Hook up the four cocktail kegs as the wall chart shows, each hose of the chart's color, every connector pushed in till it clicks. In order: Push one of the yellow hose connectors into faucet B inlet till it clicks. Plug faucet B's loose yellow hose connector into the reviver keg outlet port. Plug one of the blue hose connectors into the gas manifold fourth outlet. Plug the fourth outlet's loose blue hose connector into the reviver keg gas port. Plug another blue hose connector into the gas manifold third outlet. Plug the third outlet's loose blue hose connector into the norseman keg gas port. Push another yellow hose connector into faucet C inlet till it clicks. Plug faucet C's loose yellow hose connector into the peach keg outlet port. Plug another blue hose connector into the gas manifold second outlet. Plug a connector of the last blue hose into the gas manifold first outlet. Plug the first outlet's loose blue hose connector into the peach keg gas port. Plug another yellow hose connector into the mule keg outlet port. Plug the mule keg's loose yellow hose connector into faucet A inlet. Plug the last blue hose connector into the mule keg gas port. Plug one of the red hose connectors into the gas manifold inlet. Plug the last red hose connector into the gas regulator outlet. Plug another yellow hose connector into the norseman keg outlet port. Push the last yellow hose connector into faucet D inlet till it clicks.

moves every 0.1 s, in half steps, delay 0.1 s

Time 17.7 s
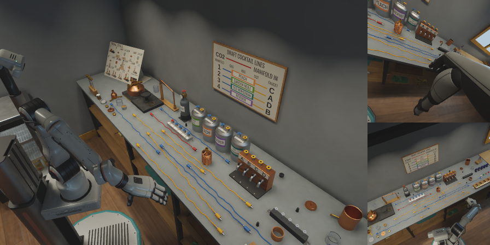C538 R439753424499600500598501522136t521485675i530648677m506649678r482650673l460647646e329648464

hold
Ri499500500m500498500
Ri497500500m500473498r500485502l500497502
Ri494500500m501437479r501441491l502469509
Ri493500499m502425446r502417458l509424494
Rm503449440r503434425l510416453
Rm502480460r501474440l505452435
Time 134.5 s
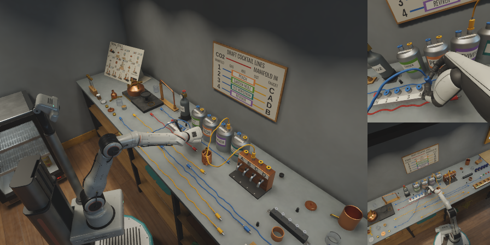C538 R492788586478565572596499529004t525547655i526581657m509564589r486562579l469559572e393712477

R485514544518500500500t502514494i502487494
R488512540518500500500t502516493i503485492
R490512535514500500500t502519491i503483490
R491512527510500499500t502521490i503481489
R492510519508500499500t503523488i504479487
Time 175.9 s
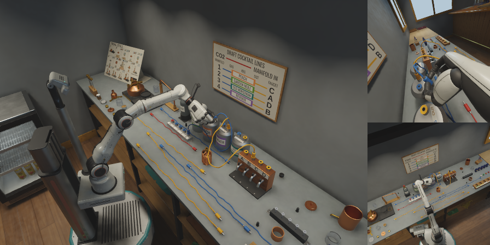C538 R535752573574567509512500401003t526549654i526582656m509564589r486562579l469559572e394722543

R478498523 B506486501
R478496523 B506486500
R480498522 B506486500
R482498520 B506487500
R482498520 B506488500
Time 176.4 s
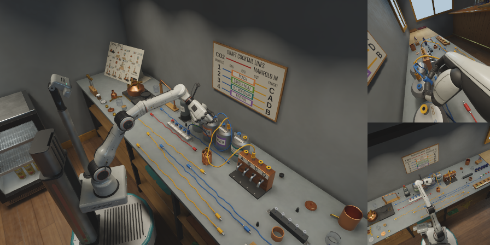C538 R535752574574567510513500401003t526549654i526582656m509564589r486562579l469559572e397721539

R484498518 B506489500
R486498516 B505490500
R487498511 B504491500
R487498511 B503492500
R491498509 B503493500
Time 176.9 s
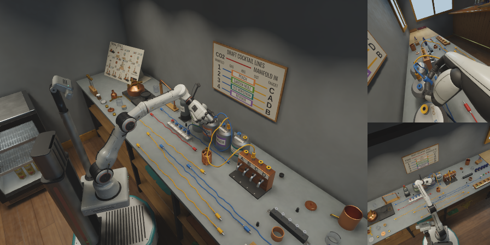C538 R535752574574567509513500401003t526549654i526582656m509564589r486562579l469559572e399721536

R493498507 B502495500
B501497500
R496496500
hold
hold
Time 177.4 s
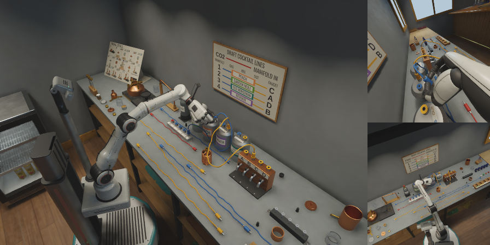C538 R535752574574567510513500401003t526549654i526582656m509564589r486562579l469559572e400721535

hold
R516500500500502496500
R535502504499502490500
R543508505498504486500t500511495i502489495
R539506504500504480500i502490495
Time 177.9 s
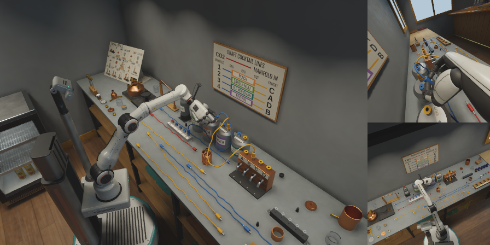C538 R540752575577564508511499401003t526549654i526582656m509564589r486562579l469559572e404726538

R528504503499506472500t500513494i502488494
R518502500498508466500t501515493i503486492
R512506501498510464500t501517492i503484491
R510506499498510462500t501520490i503481489
R508506499498510462500t502522489i503479488
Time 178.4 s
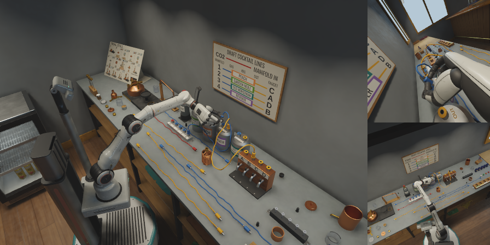C538 R548753575592540501503496400002t525549654i527582656m509564589r486562579l469559572e406730542

R508508497498510464500t503523488i503478487
R506514497499508472500
R504518498500504480500
R502512498499502490500
hold
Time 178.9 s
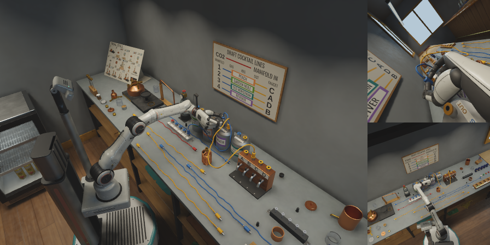C538 R550756575599516495496495400002t525549654i526582656m509564589r486562579l469559572e410736545

hold
hold
hold
hold
R498496496
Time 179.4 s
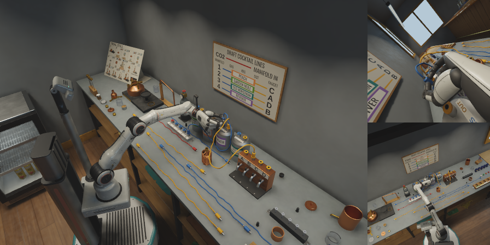C538 R550756575599515494495494400002t525549654i526582656m509564589r486562579l469559572e410736545

hold
hold
hold
R500500498504500498500
R500502498506500495500
R500504498
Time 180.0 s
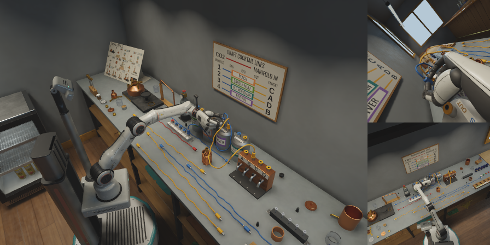C538 R550756575599514495495496400002t525549654i526582656m509564589r486562579l469559572e410736545

R500506498
R500504498502500500500
hold
hold
R498500498
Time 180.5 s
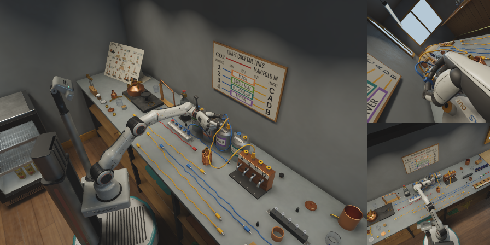C538 R551757575599513495495498400002t525550654i526582656m509564589r486562579l469559572e410737545

hold
hold
R498502498
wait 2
R498500498
hold
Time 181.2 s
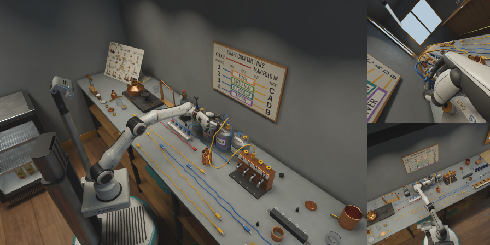C538 R551758575599513495495498400002t525550654i526582656m509564589r486562579l469559572e410737545

hold
hold
R498506498
R498514498
R498516500
R500516500
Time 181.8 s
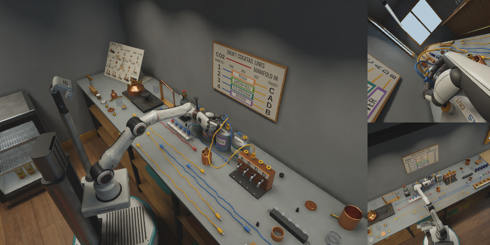C538 R551759575599513495495498400002t526550654i526582656m509564589r486562579l469559572e410737546

hold
hold
hold
hold
hold
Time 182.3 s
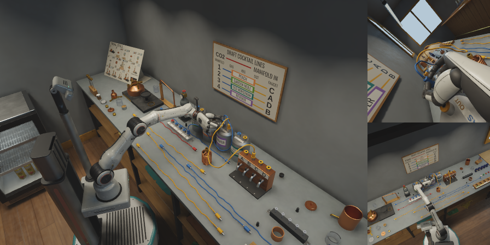C538 R551760574599514495495497400002t525550654i526583657m509564589r486562579l469559572e411738545

R496508500
R498508498
R498508498
hold
hold
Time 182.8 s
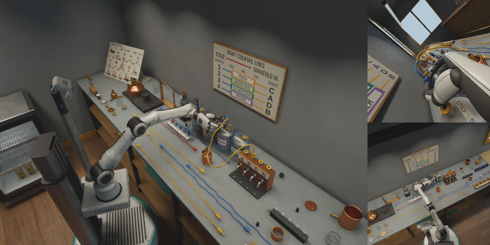C538 R552760573599513495495497400002t525550654i526583657m509564589r486562579l469559572e411737545

hold
hold
R496504500t501514493i502485492
R498498496t500502499i500497499
Rt500499500i500501500
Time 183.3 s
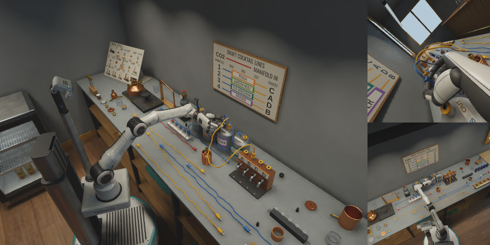C538 R552760573599513495495497400002t525550654i525583657m509564589r486562579l469559572e411737545

R498498500500500502500t501498500
R498494502499500510500t501496500i501500498
R502490500500502522500t500496500i500500498
R504488500501502526500t499496500i500502498m500499505r500498503l501498503
R504488498499500528500i500502499m500499508r500496505l500498505
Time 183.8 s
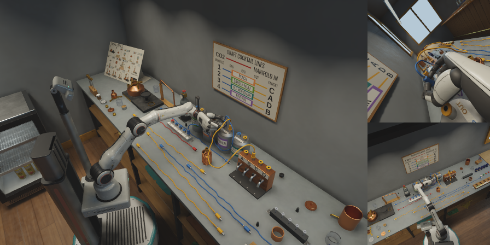C538 R552759573597524494495497400008t525547654i525588657m509564589r486561579l469559572e411738545

R504488496499500528500i500502499m500500508r500497509l501496506
R503486494501502526500m500500508r500500506l501498507
R504492496500500516500i499500500m500499507r500499504l501500505
Rm500499506r500500503l500501504
Ri500499500m500500503r500500503l501500503
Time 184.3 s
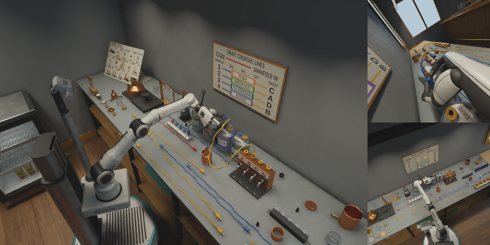C538 R553759573590544493495495400011t525544654i525590656m509562603r486558589l469556582e414741546

Rr500500503
Rt500502500i500498500m500500501r500499503
Rt500504500i501495500l500500501
Ri500499500
Rt500503500i500501500
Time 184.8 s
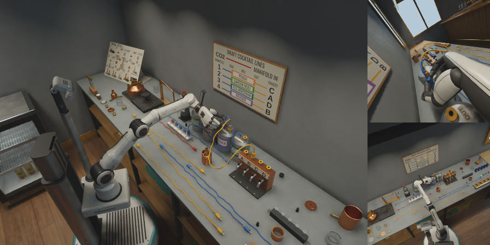C538 R553758573590543493495495400007t525547654i525588657m509562605r486557594l470555585e414741545

hold
Rt500502500
Rt500502500
Rt500502500
Rt500502500
Rt500502500
Rt500502500
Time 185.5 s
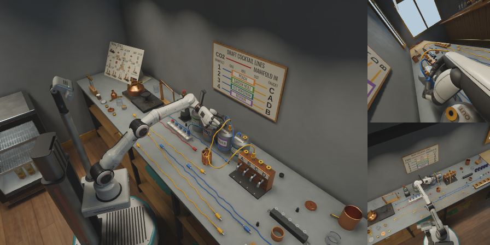C538 R553758573590543493495495400003t525551654i525590657m509562605r486557594l470555585e414741545

Rt500502500
Rt500498500
Rt501509495i502488495m500500498r500500498l500500498
Rt502521488i504477488m500499495r500500496l501500496
Rt504529482i506471482r500500496l501501496
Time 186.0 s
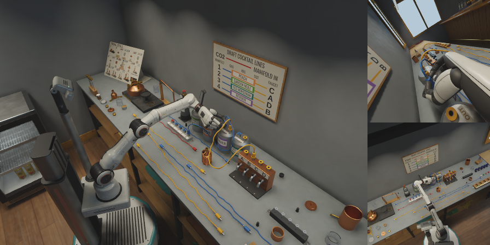C538 R553758573590543493495495400000t525553654i525587656m509562603r486557592l470555583e414741545

Ri506473483m500500495r500500496l501501496
Rt504529483i506473484m500500495r500500496l501501496
R500498498t503525486i505476487m500500496r500500496
Rt503521489i504480490m500500496r499501496l500501497
R502498498t502517491i503484492m500500496r499501496l500501497
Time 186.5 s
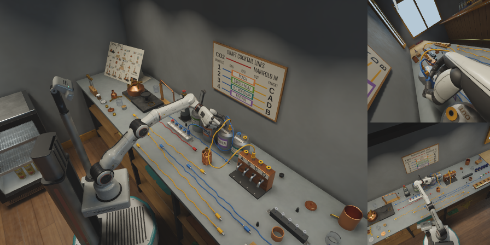C538 R553758573590543493495495400000t525553654i525587656m509561595r486557585l470557577e414741546

Rt501513493i502487494m500500496r500501496l500501497
Rt502515492i503485493m500500496r500501496l500501497
R500506498t502518490i503482491m500501497l500501497
R500516500t503521488i504479489m500502498r499502498l500501498
R502526502t503524486i505477487m500502499
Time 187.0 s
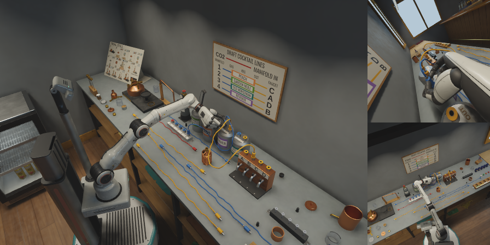C538 R553759573590543493495495400000t526553654i525587656m509562589r486559580l469559572e414742546

R502534502t503527484i505474485r499502499
R502538504t502529482i506471483r500502500
R502538504t501528483
R503538506
hold
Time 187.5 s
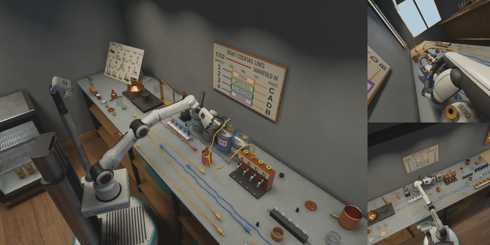C538 R554761573591542493495495400000t529555653i526588655m509564589r486561579l469559572e414742546

R502536504
R502532502
R500518500
R498504498
R496502498
R496502498
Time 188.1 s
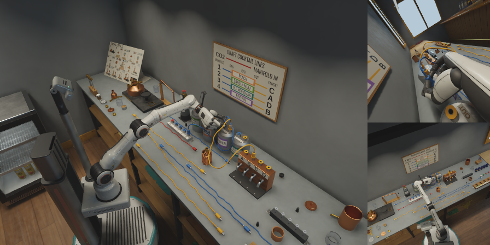C538 R554760573590543494495495400000t528555653i526587656m509564589r486561579l469559572e414742546

hold
hold
R498500498t500515492i502484492
R498498498t501500500i500499500
Rt500499500i501500500
Rt500499500i500501500
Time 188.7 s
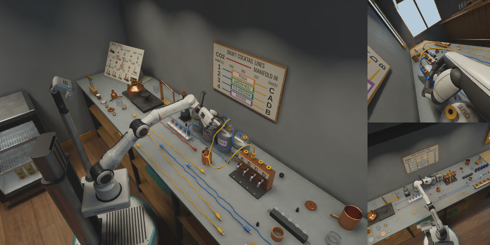C538 R553760573590543493495495400002t528553654i525589656m509564589r486561579l469559572e414741546

R496498498t500498500i500501500
R488498497t500498500i500502500
R476492499t498487503i499508500m500499506r500498505l501498505
R462486498t498488501m500498510l500498504
R440484489t497491500i499503500m500498511r500496506l501498508
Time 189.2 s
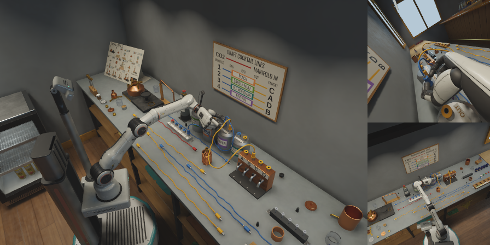C538 R549759573590543494495495400016t526542656i524596656m509562595r486559584l469557575e410736544

R429486480i500498500m499500508r500498507l501499504
R452490483m499501506r500499506l500500502
Rr500501505l500500502
Rm500500502r500500503
Rr500500503l500500502
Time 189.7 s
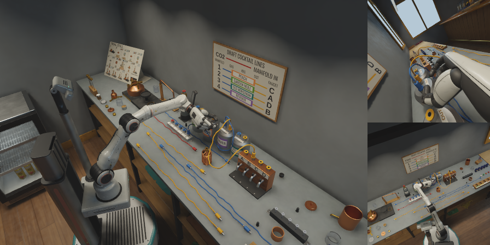C538 R539758571590543494495495400018t524539655i524595656m508562605r486557592l469556581e403726540

R494496497l500500502
R477490493
R461484494500500502500l501500502
R456476519499500506500l501499501
R463478548497498508500l501499501
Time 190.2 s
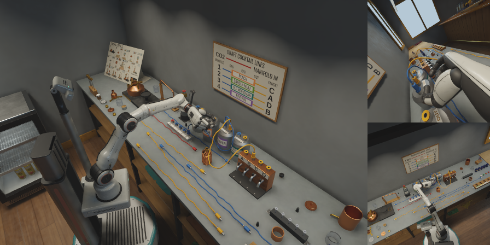C538 R532755572589545494496494400018t524539655i524595656m509562605r486557594l470556584e398723539

R486488570495494513500
R509492565498492514500
R523478509502494518500
R529462450504494522500
R533462434507494523500
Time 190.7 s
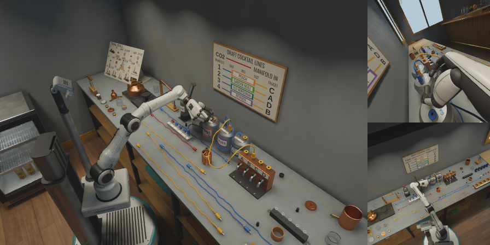C538 R534750578581558497501493400018t524539655i524594656m509562605r486557594l470555584e403728543

R535482452504496520500
R532508476501498512500
R523522489500500504500
R511514495498500500500
hold
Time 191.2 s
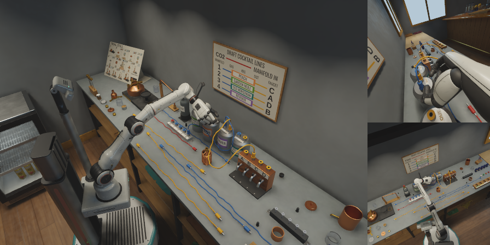C538 R541752572574567499504495400018t524539655i524594656m509562605r486557594l470555584e409733542

hold
R498498498
R502500498502500498500t500502500i500497500
R514506496501500490500t500506498i500495498m500500499r500500498l500500499
R526510497502502480500t500502500i500498500m500500501r499500500l500500501
R530514499502502478500t500505498i501494498m500500499r500500499l500500499
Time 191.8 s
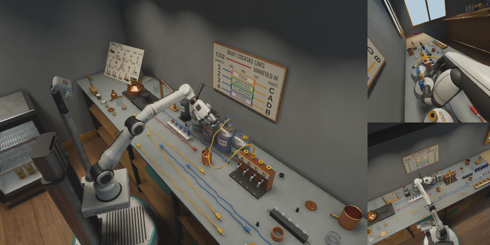C538 R544753572578563499503495400013t524543654i525591655m509562604r486557593l470555584e409733542

R530516499502500480500t501512496i502487495m500500496r500500496l501501497
R526516497500500486500t500499500i500499500m500500501r500501500l501500500
R522516496501500492500t500494503i499506503r500500502
R518516496
R516516496500500498500l500500501
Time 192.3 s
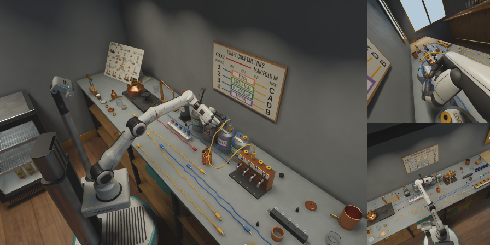C538 R552757572585552499502496400011t525543654i525590656m509561605r486557594l470556584e412736542

R508508497t500499500
hold
hold
hold
Rt500504500i500497500
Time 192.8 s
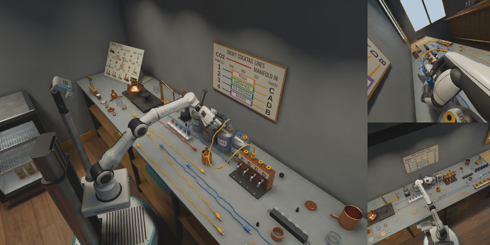C538 R553759572586551499502495400014t524541655i525591657m509561605r486557594l470556585e413737543

R500498498t500506500i500495500
hold
Ri501495500
Rt500502500i501495500
Rt500502500i500499500
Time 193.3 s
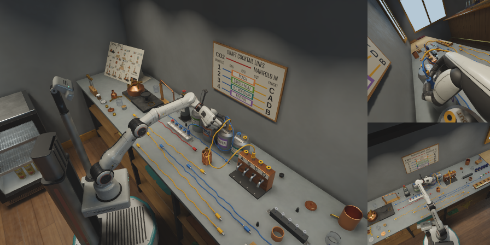C538 R554759572586552499502495400005t525548655i526585657m509561605r486557594l470556585e413738543

Rt500498500i500499500
Rt501510495i502488494m500501498r500500498l500500498
Rt503522488i505476486m500500495r500500496l501500496
Rt504531482i506470480r500500496
Rt504529483i506472481m500500495r500500496l501501496
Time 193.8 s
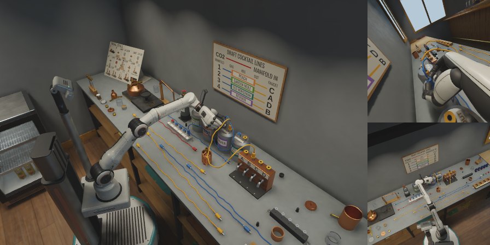C538 R554759572586552499502495400001t525550653i526582656m509561601r486557590l470556581e413738543

Rt504530484i506471482m500500495r500500496l501501496
Rm500500496r500500496
Ri506471481m500500496r500501496l500501497
Rm500500496r500501496l500501497
Rm500500496r499501496l500501497
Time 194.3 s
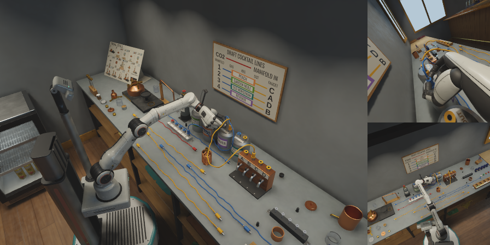C538 R554759572586551499502495400001t524550653i526582656m509562594r487557584l470558576e413738543

R500500498m500501496r499501497l500501497
R500508500
R500518500m500502498r500502498l500501499
R502528500
R502540502
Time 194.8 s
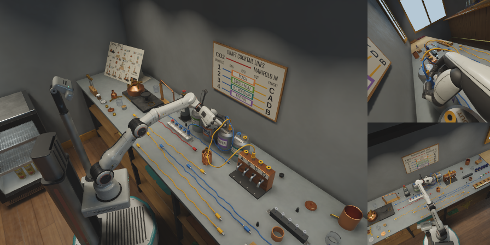C538 R554760572586551500502495400002t525550653i526582655m509564589r486559580l469559573e413738543

R504548504r499502499
R505552506
hold
R503544506
hold
R502540504
R500522502
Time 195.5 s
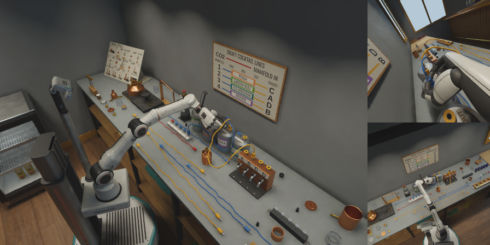C538 R554762572586551500502496400001t527551652i526583655m509564589r485561580l469559573e413738543

R498504500
R498502500
R498502500
hold
hold
R498502498t501515493i503484492
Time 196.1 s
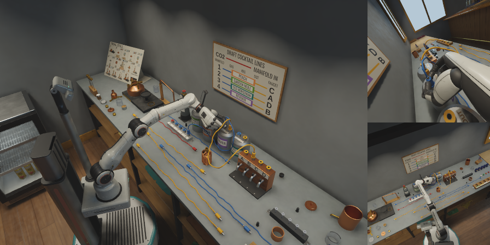C538 R554761572586552499502495400002t526551652i526583656m509564589r485561580l469559573e413738543

R498500498t500500499i500499500
Rt500499500i500501500
R498500498t500499500
R494498499t500499500i500501500
R488496497t500498500i500501500
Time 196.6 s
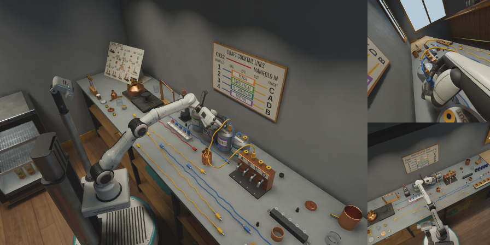C538 R553761572586552499502495400006t526548653i525585657m509564589r485561580l469559573e413737543

R476492499t499490502i499509499m500499506r500499502l501498503
R462488498t498491501i498511499m500499508r500497509l501496505
R439484493t499495501i499507500m500500508r500499507l501497508
R428486486t499499500m500500508r500499504l500500505
R450490487i500499500m500499507r500500503l501500503
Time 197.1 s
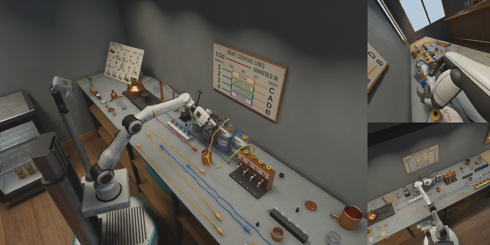C538 R541758571586551500502495400019t525539654i524595656m509563600r486559588l469556580e402725538

Ri500499500m500499505r500500503l501500502
Rr500500503l501500502
Rm500500502r500500503l500500503
R494494499
R483482508498496500500r500499502
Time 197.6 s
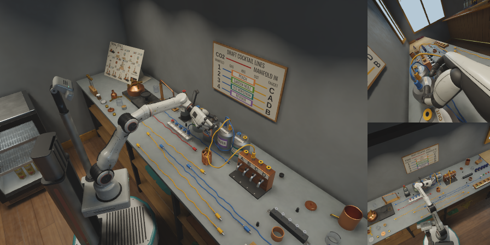C538 R539758571586551499502495400018t524539654i524595656m509562605r486558592l469556584e401724538

R470470519496490500500
R460472541492482501500r500499501l501500500
R454482559488474501500
R452494574486470502500
R452500578486468502500
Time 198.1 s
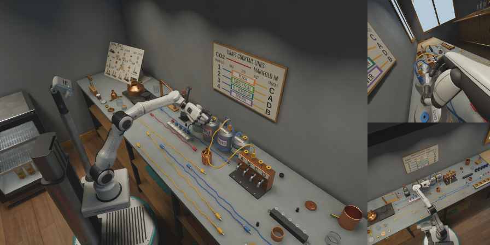C538 R528753584584553511521487403018t524539654i524595656m509562605r486557594l470556584e392717536

R451504580484464502500
R448506578484464502500
R448510574486466504500
R448512572486466504500
R445512569486466504500
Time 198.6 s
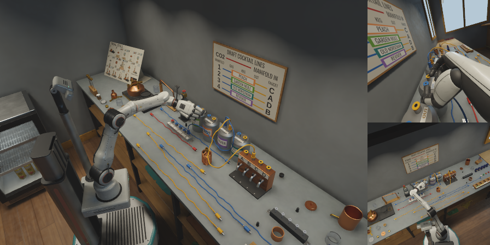C538 R514756607577557529550474418018t524539654i524595656m509562605r486557594l470556584e383712534

R441514567484464504500
R438514559485464506500
R432514556485464506500
R423514551487464506500
R421516545487466508500
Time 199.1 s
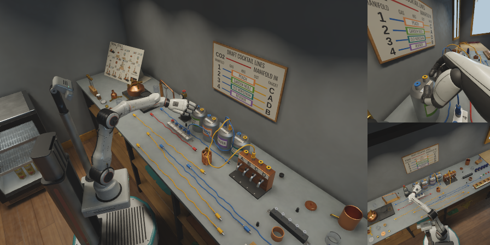C538 R496761625563565542574466443018t524539654i524595656m509562605r486557594l470556584e375708529

R416518542485466508500
R416520540485466508500
R416522540485466508500
R418524539485466508500
R420526543485464508500
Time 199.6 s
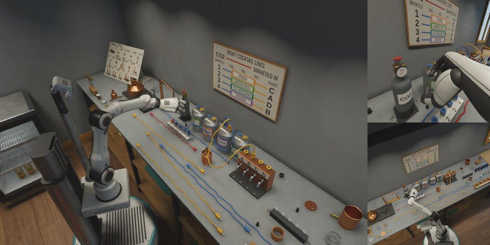C538 R471768637544576549590465474018t524539654i524595656m509562605r486557594l470556584e367704522

R427526546487464506500
R433526552487464506500
R438530557486464504500
R447530564486464504500
R450532570486464504500
